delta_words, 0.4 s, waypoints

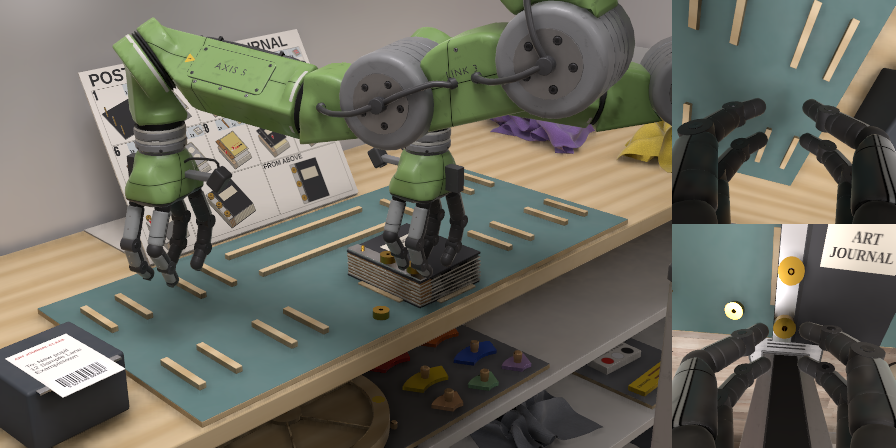R 105 549 1210, 0 100 0, 66 0 75, 27, tips 19 -21 146, 18 22 147, -18 21 147, -18 -21 147. L -209 516 1132, 0 100 0, -48 0 -88, 32, tips 18 24 147, 18 -24 146, -18 -24 147, -18 24 146. Base. Camera 626, -1 38 92, 100 2 0

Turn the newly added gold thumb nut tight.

R right 4 down 2 away 15 ccw 51 close 1t500501500i500500500m500500500r500500500 L right 0 tipaway 0t500499500i500499501m500500500r500499500 B500500500
